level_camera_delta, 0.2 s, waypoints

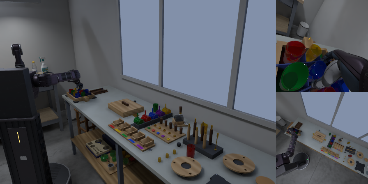R -680 661 2140, -2 100 1, 14 -1 99, 60, tips 13 3 105, 20 75 106, 5 75 106, -9 34 52, -18 33 47. Base. Camera 732, -1 31 95, 100 2 0

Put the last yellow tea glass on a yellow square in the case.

R503482499t500500500i500500500m500500500r500500502l500500501 B500500500
